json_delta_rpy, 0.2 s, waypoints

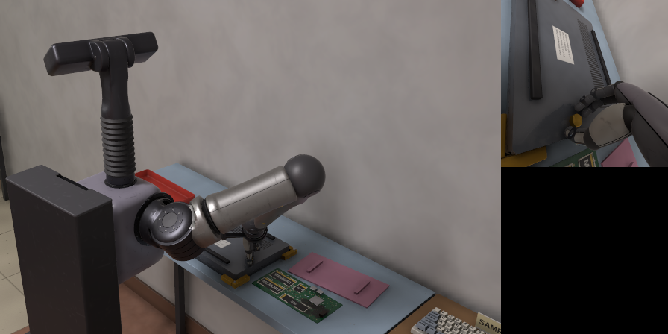R 418 -74 43, 0 -1 -100, 81 59 -1, 25, tips 13 21 104, 20 58 105, 5 58 106, -9 34 55. Base. Camera -711 -957 991, 71 56 -43, 63 -78 3

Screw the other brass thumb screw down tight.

{"arm": {"position": {"x": 0.5, "y": 0.6, "z": 0.7}, "rotation": {"roll": 0.1, "pitch": 0.1, "yaw": 0.4}, "grip": 0.30, "thumb": {"thumb_x": 0.0, "thumb_y": -0.6, "thumb_z": -0.1}, "index": {"index_x": 0.0, "index_y": -0.1, "index_z": 0.0}, "middle": {"middle_x": 0.9, "middle_y": 0.8, "middle_z": -0.6}, "ring": {"ring_x": 0.0, "ring_y": 0.1, "ring_z": -0.2}}, "base": {"forward": 0.0, "left": -0.5, "turn_left": 0.0}}
